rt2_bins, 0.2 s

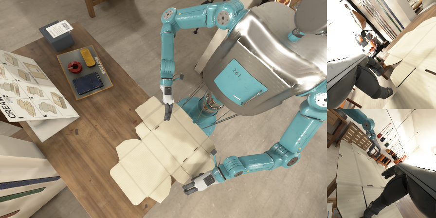R 422 -156 39, 28 30 -91, 62 67 41, 96, tips 16 -12 123, 21 106 124, 4 106 125. L 590 179 28, 36 -8 -93, -91 19 -37, 47, tips 15 -15 124, 21 -77 125, 4 -77 125. Base. Camera 722 -53 822, -35 -14 -93, -71 69 16

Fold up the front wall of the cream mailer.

0 127 127 140 128 128 128 0 128 128 128 128 128 128 128 128 128 128 129 139 128 128 128 131 128 127 128 128 128 128 128 128 128 128 128 128
